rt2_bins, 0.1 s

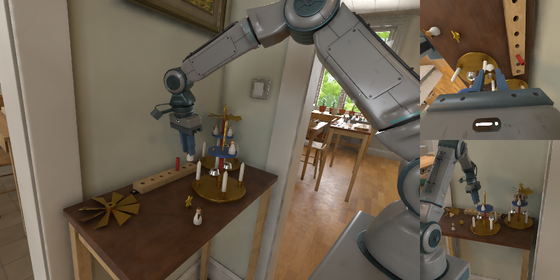R 616 93 144, -1 -22 -97, 100 -3 -1, 24. Base. Camera 103 500 369, 69 -67 -27, -67 -73 9

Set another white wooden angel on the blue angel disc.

0 135 117 134 129 127 101 255 128 128 128
